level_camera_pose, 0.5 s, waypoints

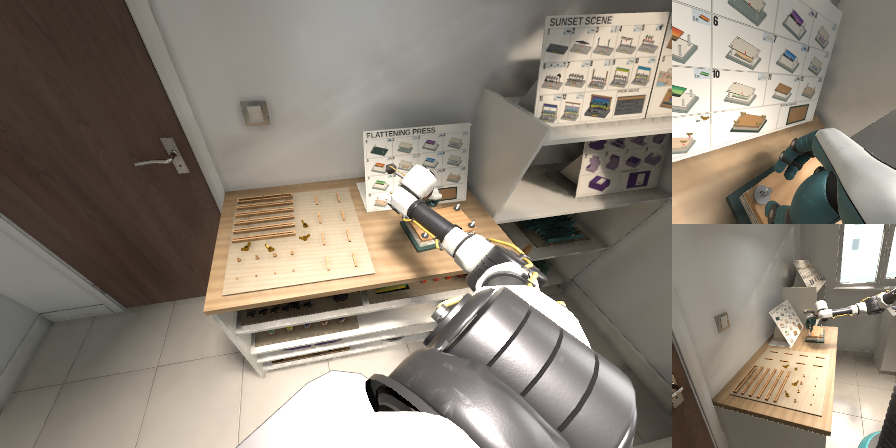R 277 605 650, -3 100 8, 71 -4 71, 32, tips 15 24 124, 24 70 125, 6 70 125, -10 41 64, -22 40 58. Base. Head -40 46. Camera 707, 0 72 69, 100 0 0
R569651413497600508571496571032t500500500i500500500m500500500r500500500l500500500 B500500500 E500500

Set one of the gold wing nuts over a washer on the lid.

R566649412497600508568496574024t500508499i499497500m500497499r500500501l501500501
